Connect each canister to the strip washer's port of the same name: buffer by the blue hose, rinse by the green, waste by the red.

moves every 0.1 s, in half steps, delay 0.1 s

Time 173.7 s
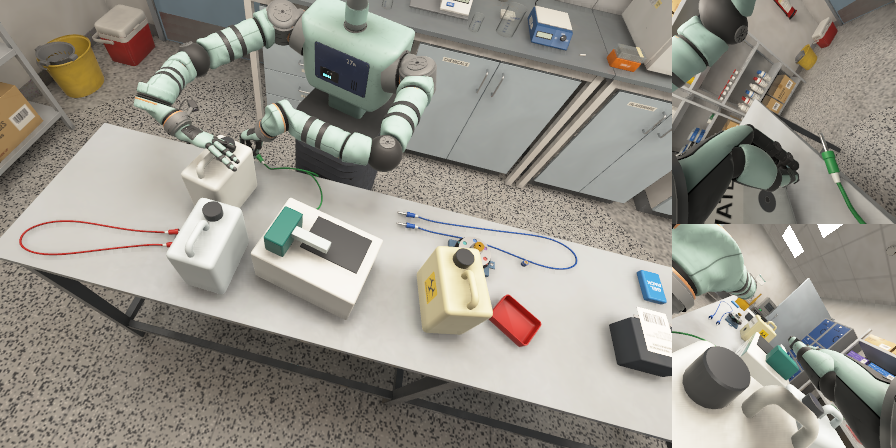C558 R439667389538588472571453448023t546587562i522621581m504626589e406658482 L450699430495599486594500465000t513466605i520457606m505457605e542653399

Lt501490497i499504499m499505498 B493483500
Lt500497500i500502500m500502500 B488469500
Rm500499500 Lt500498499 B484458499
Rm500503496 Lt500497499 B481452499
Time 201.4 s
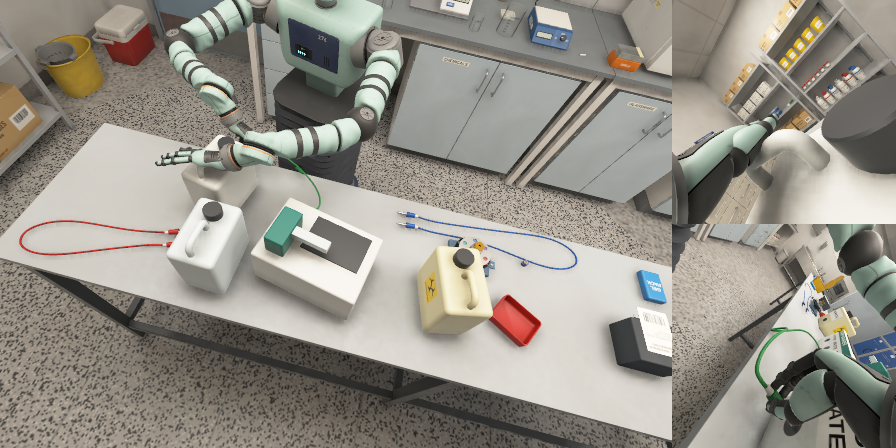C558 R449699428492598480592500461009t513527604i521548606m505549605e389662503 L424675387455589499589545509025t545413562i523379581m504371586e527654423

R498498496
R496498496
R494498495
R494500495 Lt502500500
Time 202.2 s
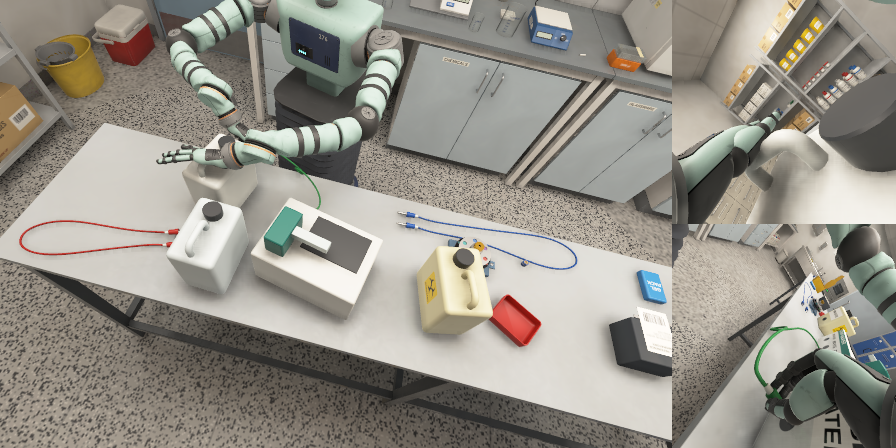C558 R448699426492598480592500461009t515527604i521549606m505549605e390663502 L424675388454589497589546508026t549414562i523379581m504371586e527654423

R493496489t500518493i497487495m499493497
R491496489 Lt497499501
R489500489t498518494m499494498
R489504489
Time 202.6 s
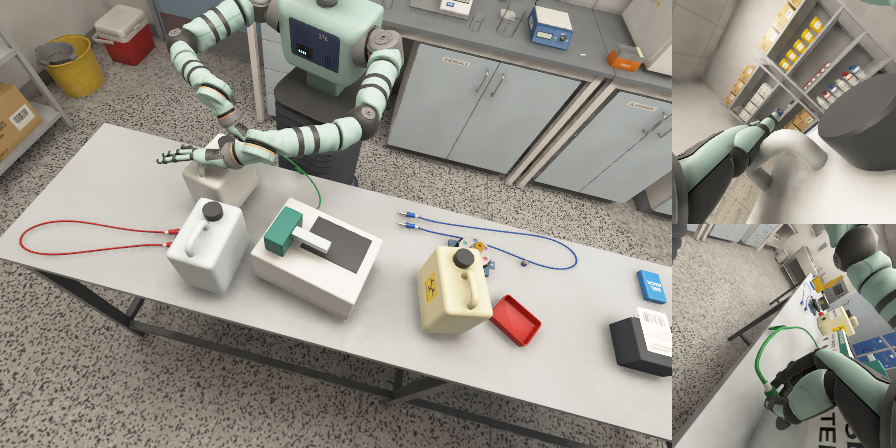C558 R448698426492598480592500461008t517528604i522550606m505548605e391662501 L424675388454589497589546508025t548413562i523379581m504371586e527654423

R500500496 L499502494500500500500
R502500496t496517493i496486494
hold
R500498498500500500500
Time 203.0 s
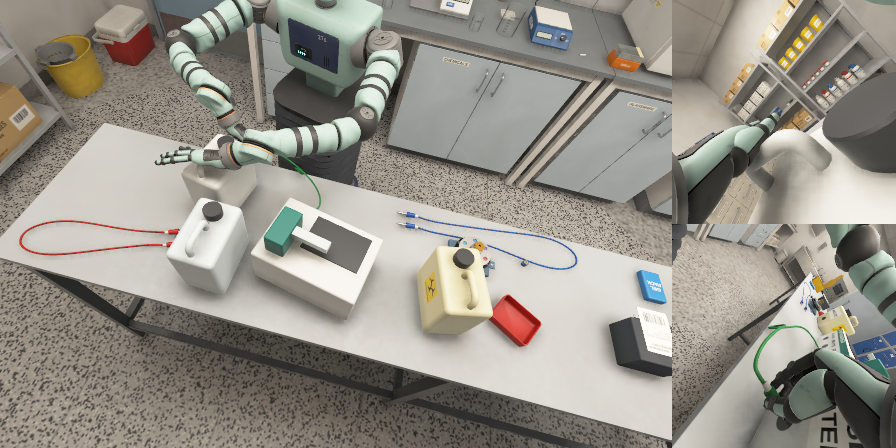C558 R448699425492598480592500461008t517528604i522549606m505548605e390662501 L423675387455589497589545509025t547413563i523379581m504371586e527653423

hold
hold
Rt495518493i496487495m500496498
L504504502500500502500
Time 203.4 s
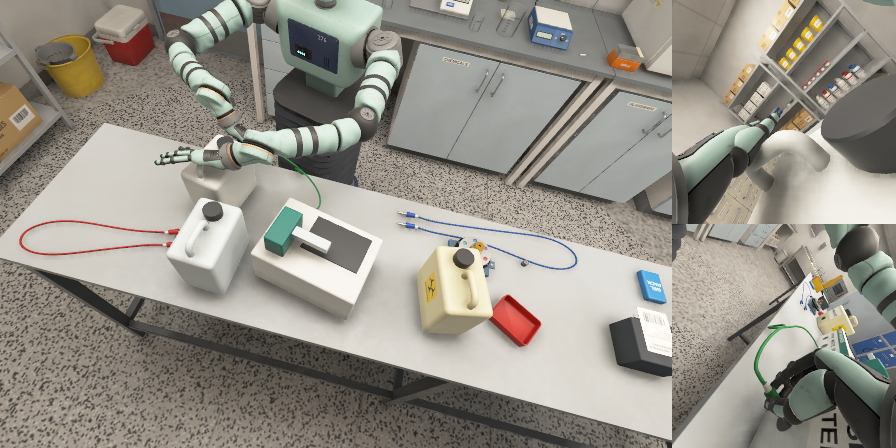C558 R448699425492598480592500461008t516527604i521549606m505547605e390662501 L423674387455589497589545509025t546413563i523379581m504371586e527653423

hold
hold
Lt501501500
hold
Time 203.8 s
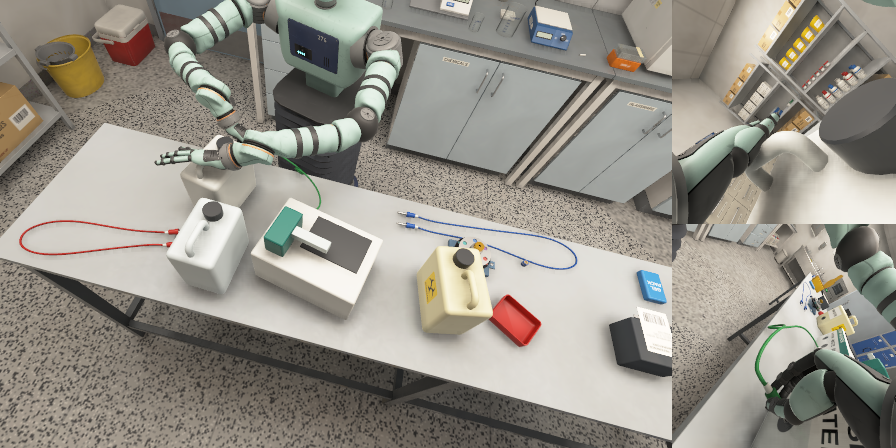C558 R448699425492598480592500461008t514528604i520549606m505548605e390662501 L423674387455589498589545509025t546413563i523379581m504371586e528653423

Lt501501499
Lt501500499
Lt503501499
Lt504502500
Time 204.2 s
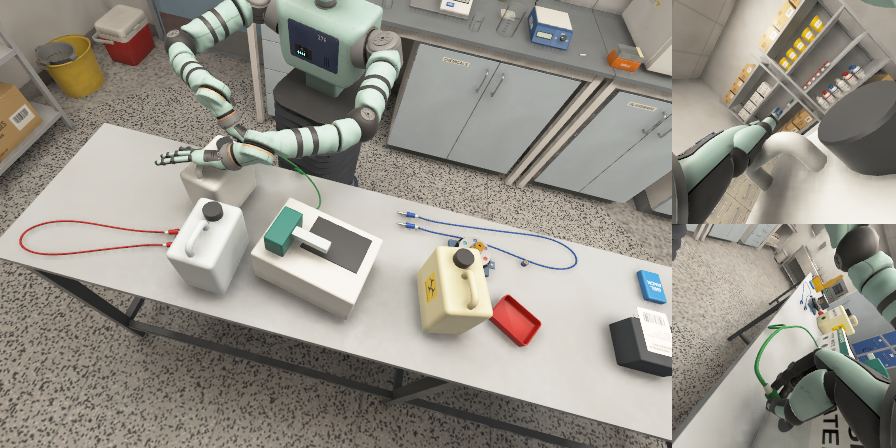C558 R448699425492598480592500461008t514528604i520549606m505548605e390662501 L423674387455589498589545509025t545413562i523379581m504371586e528653423

hold
R500498502 Lt505502500
L502510504t499499500
R500500502 L502514504t499499500
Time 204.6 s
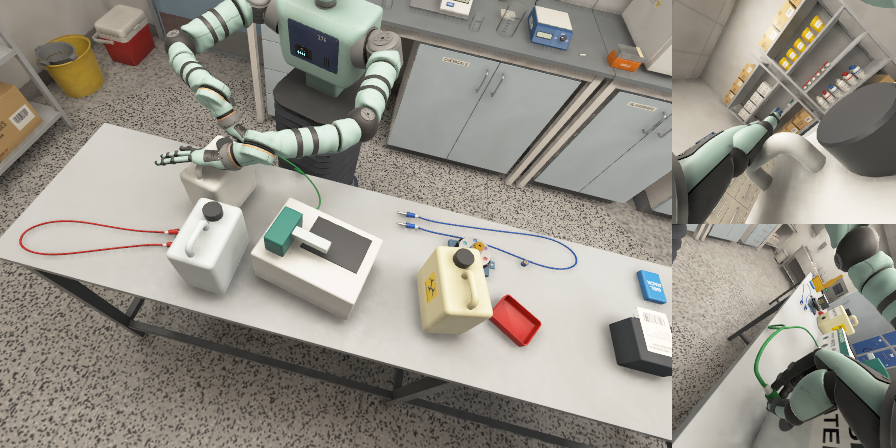C558 R447699425492598480592500461008t513528604i520549606m505548605e390662502 L423674387455589498589545509026t549414562i523379581m504371586e528653423

R500502500 L502518504t498499500
R498502498 L500520502t502501501
R496500498 L500522500t502501501
R494498495 L500524500t501500501
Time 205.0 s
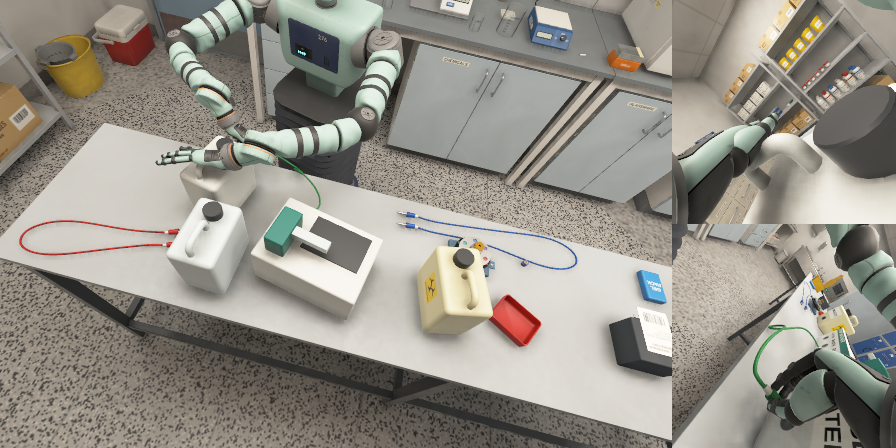C558 R447699425492598480592500461008t512528604i520548606m505548605e390662502 L424675388455589499589545509025t546413562i523379581m504371586e527654423

R497496494
R499496492
R499500490 Lt501501500
R499502490 Lt501501500
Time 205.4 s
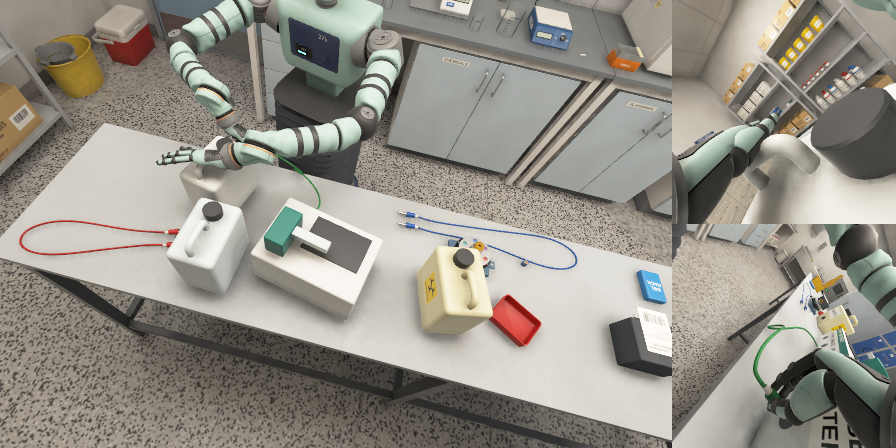C558 R447699424492598480592500461007t512528604i520548606m505549605e391662501 L424675388456590499589544509025t546412562i523379581m504371586e527654423

R497502492
R494502495 Lt502500500
R494498497 Lt502500500
R496496498 L500522504t503501500
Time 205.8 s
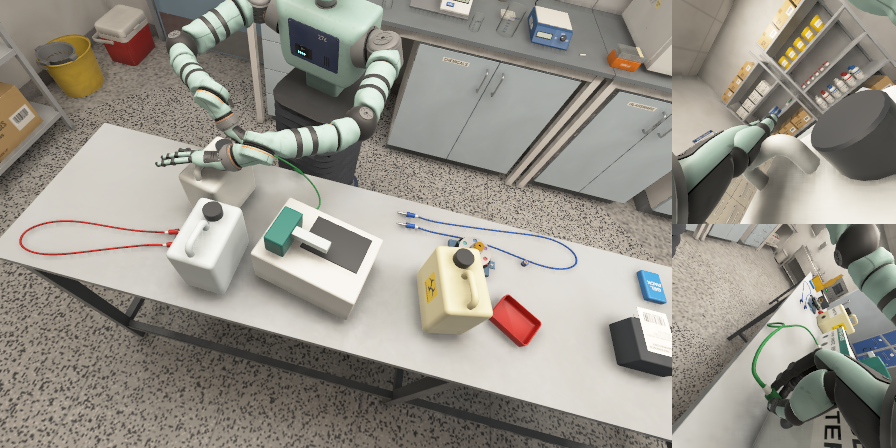C558 R447699423492598480592500461007t512529604i520548606m505549605e391662501 L424675387456590500590543510024t543412562i523379581m504371586e526653423

Lt505502500
R500498496 Lt504502500
Lt507503501
hold
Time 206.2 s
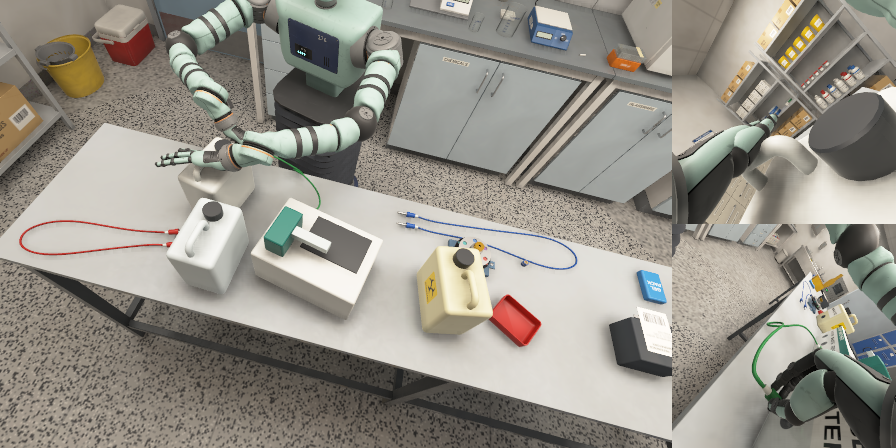C558 R446699423492598480592500461007t512529604i520548606m505549605e391662501 L424675387457590500590543510024t543411562i523379581m504371586e526653423

Lt507503501
hold
Lt506503500
Lt506503500
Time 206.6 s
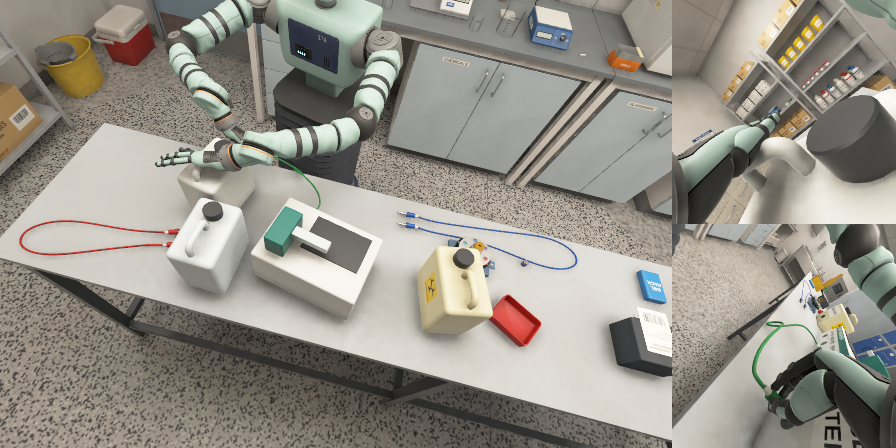C558 R446699423492598480592500461007t511529604i520548606m505549605e391662501 L424675387457590500590543510025t547413563i523379581m504371586e526653423

Lt505502500
hold
Rt501508498i499492497m500497500
Rt504501501i500498500m500498500
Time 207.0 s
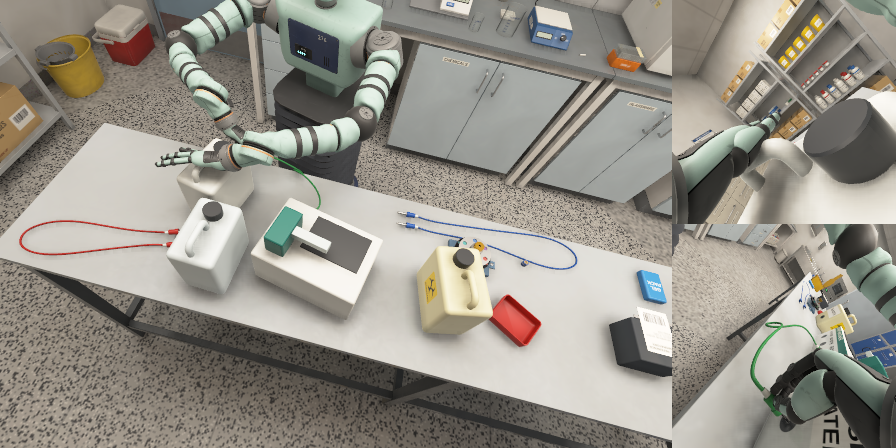C558 R446698423492598480592499461000t509535601i519543604m505546604e391662501 L424675387457590500590543510026t548413563i523379581m504371586e526653423

Rt504499501i500499500m500499500 Lt505502499
R502496502
Lt505502499
Lt507503500
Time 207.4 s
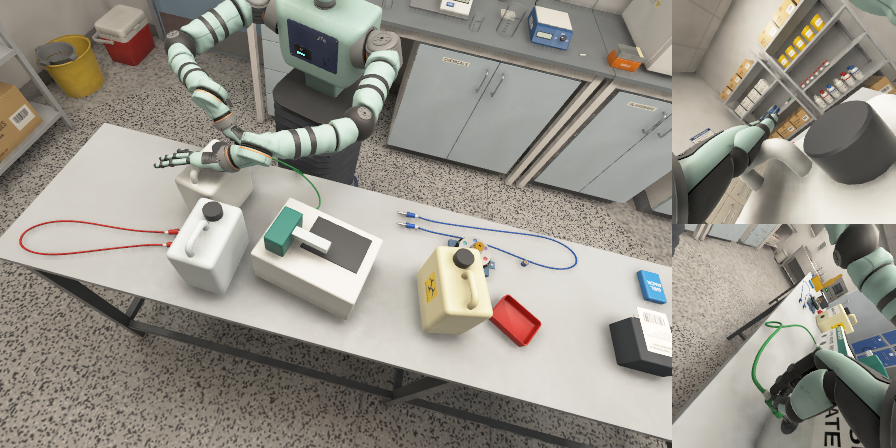C558 R446698422492598480592500461000t511534603i519542604m505545604e391662501 L423675386458591502590542510024t544412562i523379581m504371586e526653424

Rt502502500i500499500m500498500
Lt508503500
Rt501500500i500501500m500501500 L507516509t508503500
Rt500494501i501507501m500507501 L507506509t508504500
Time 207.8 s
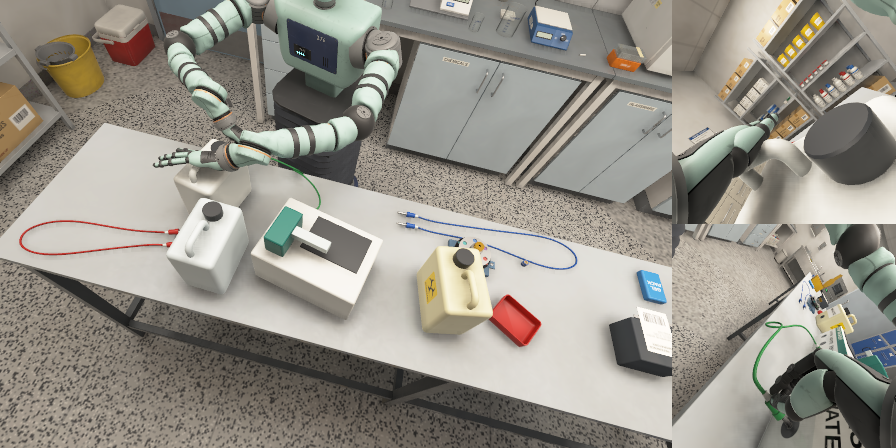C558 R446698423492598480592499461000t513534603i519542604m505544604e391662501 L423675387459591502591541510024t545412562i523379581m504371586e525652424

R506500503t500488502i502514501m500513501 L507498505
R506502505t500487502i501515501m500513501 L504490500
R501504506t500488501i500510500 L495490487t502501500
R501502506t500494500 L485494470
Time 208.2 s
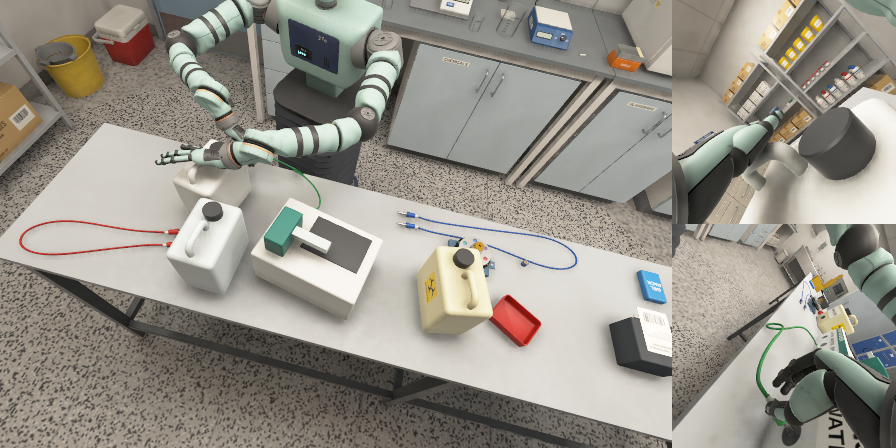C558 R447699423492598480592500461021t512523605i521556605m505557605e391662501 L424673387456590498589544509028t552416562i523379581m504371586e527653423

R501500506t500498500 L482498466t498498500
L482498466t496498500
L487496470t494497500
Rt500501500 L492496483
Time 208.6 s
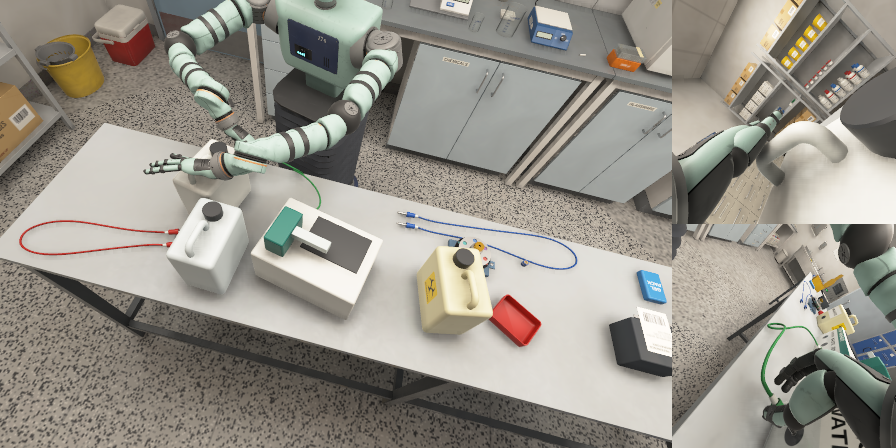C558 R447699424492598480592500461027t512519605i520558605m505559605e390662501 L419673378454589498589546508027t551414562i523379581m504371586e516652427

L498498496
hold
hold
Lt501500500
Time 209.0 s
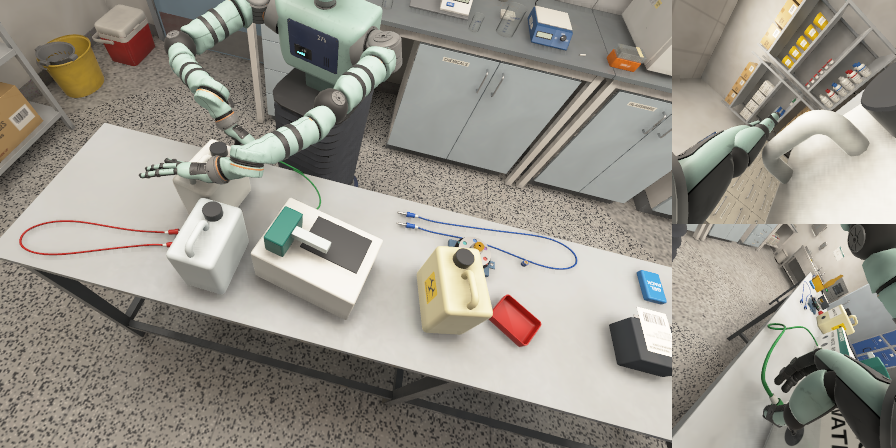C558 R447699424492598480592500461026t512520605i520558605m505559605e390662501 L418674376454589498589546508025t547413562i523379581m504371586e507648432

hold
hold
R502496504
Lt499500500
R502498504
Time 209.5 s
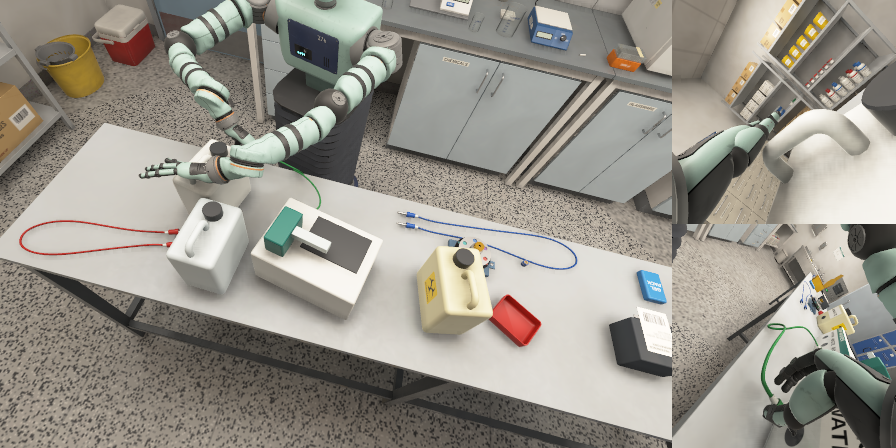C558 R447699424492598480592500461026t512520605i520558605m505559605e390662501 L418674376454589497589546509025t548413562i523379581m504371586e507648432

hold
hold
R498498500500502500500 L503496506t498499500
R496500498498502502500 Le470484517
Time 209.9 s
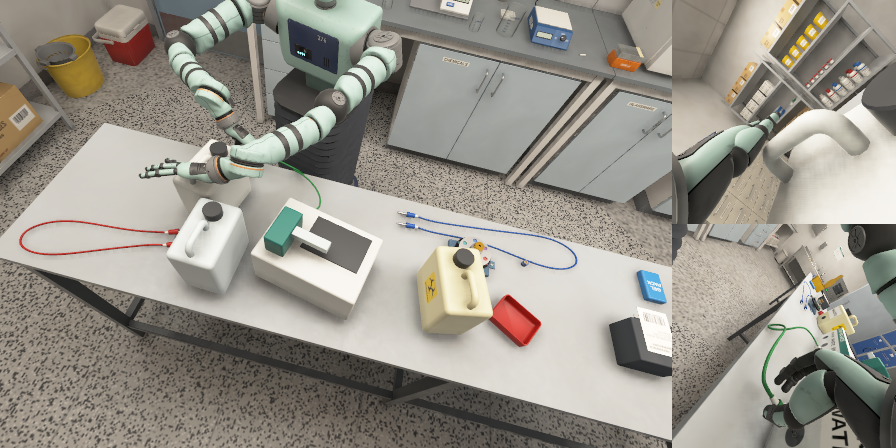C558 R447699424492598480592500461026t512520605i520558605m505559605e390662502 L418674376454589497589546509025t547413562i523379581m504371586e507648432

R496500500498502502500 L505498507t501500500
Lt501500500
hold
hold
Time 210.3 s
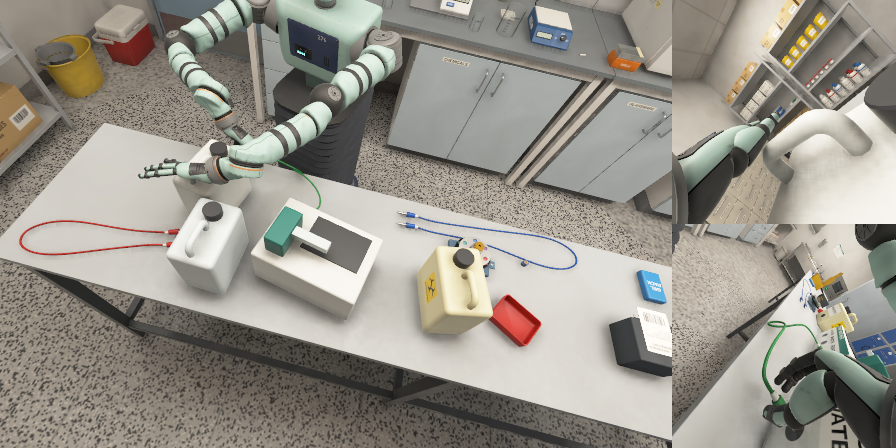C558 R446699424491597480591500459026t512520605i520558605m505559605e390662502 L418674376454589498589546508025t547413562i523379581m504371586e504646434

hold
R500498500 L502496498500488500500t501500500e526516483
R498500500498502500500 L499496492500476500500
R498500498 L497504490500474500500
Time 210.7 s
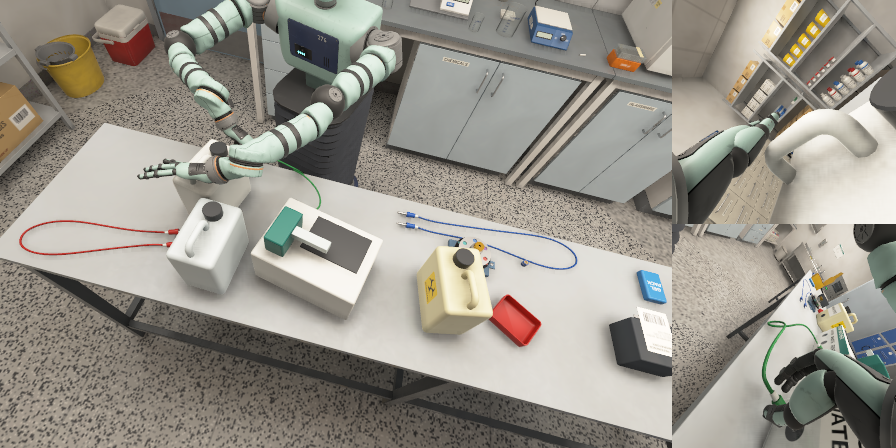C558 R446699424491597480591500459026t512520605i520558605m505559605e390662502 L417673375455589496588546512025t547413562i523379581m504371586e506647432

R496500498498502502500t500502500i500498500m500497500 L497502488500476502500
R496500500498504502500t501507499m500497499 L499504494500484502500t499500500
R496500500t500502500m500498500 L502504500
Rt501508498i499497499m500496499 L504502504
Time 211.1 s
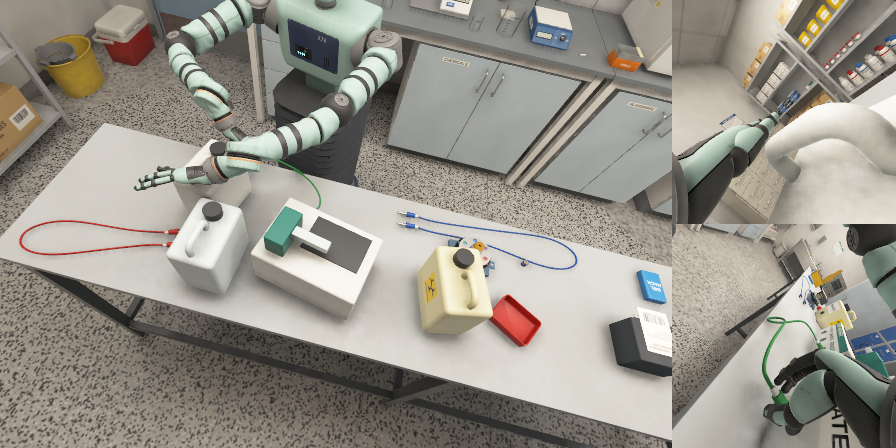C558 R445700423490597478590500457022t513522605i520557605m505557605e390663502 L416675371456589488585546527025t548413562i523379581m504371586e510649430

Rt500498500i500499500m500500501
Lt498499500
Rt499499501i500500501m500498500
Rt500503500i500496500m500494499 L503496506t500500501
